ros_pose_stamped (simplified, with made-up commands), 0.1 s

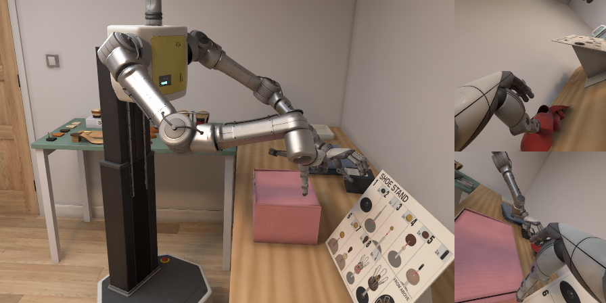R 730 -94 215, 0 33 -94, 8 94 33, 104, tips 9 -10 133, 25 111 135, 6 112 135, -11 113 131. L 824 234 128, 68 -18 -71, -65 30 -70, 50, tips 13 -18 134, 25 -84 135, 7 -84 135, -11 -84 131. Base. Camera 1014 -1222 693, -43 84 -33, 88 47 2
right_pose: {position: {x: 0.7302, y: -0.0943, z: 0.2147}, orientation: {x: -0.040, y: -0.985, z: -0.167, w: 0.008}}
right_gripper: {position: 0.1037}
right_thumb: {thumb_x: 0.0088, thumb_y: -0.0102, thumb_z: 0.1327}
right_index: {index_x: 0.0247, index_y: 0.1107, index_z: 0.1354}
right_middle: {middle_x: 0.0064, middle_y: 0.1125, middle_z: 0.1352}
right_ring: {ring_x: -0.0113, ring_y: 0.1130, ring_z: 0.1311}
left_pose: {position: {x: 0.8242, y: 0.2339, z: 0.1279}, orientation: {x: -0.517, y: 0.766, z: -0.288, w: 0.251}}
left_gripper: {position: 0.0496}
left_thumb: {thumb_x: 0.0133, thumb_y: -0.0181, thumb_z: 0.1339}
left_index: {index_x: 0.0247, index_y: -0.0838, index_z: 0.1355}
left_middle: {middle_x: 0.0067, middle_y: -0.0839, middle_z: 0.1351}
left_ring: {ring_x: -0.0112, ring_y: -0.0841, ring_z: 0.1313}
base: {forward: 0.0000, left: 0.0000, turn_left: 0.000}

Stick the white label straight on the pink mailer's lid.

right_pose: {position: {x: 0.7367, y: -0.0986, z: 0.2165}, orientation: {x: 0.013, y: -0.983, z: -0.185, w: 0.007}}
right_gripper: {position: 0.1033}
right_thumb: {thumb_x: 0.0083, thumb_y: -0.0103, thumb_z: 0.1336}
right_index: {index_x: 0.0248, index_y: 0.1122, index_z: 0.1349}
right_ring: {ring_x: -0.0119, ring_y: 0.1128, ring_z: 0.1318}
left_pose: {position: {x: 0.7974, y: 0.2605, z: 0.1373}, orientation: {x: -0.561, y: 0.715, z: -0.298, w: 0.291}}
left_thumb: {thumb_x: 0.0135, thumb_y: -0.0184, thumb_z: 0.1340}
left_index: {index_x: 0.0252, index_y: -0.0841, index_z: 0.1356}
left_middle: {middle_x: 0.0067, middle_y: -0.0841, middle_z: 0.1348}
left_ring: {ring_x: -0.0113, ring_y: -0.0840, ring_z: 0.1313}
base: {forward: 0.0001, left: 0.0000, turn_left: 0.000}
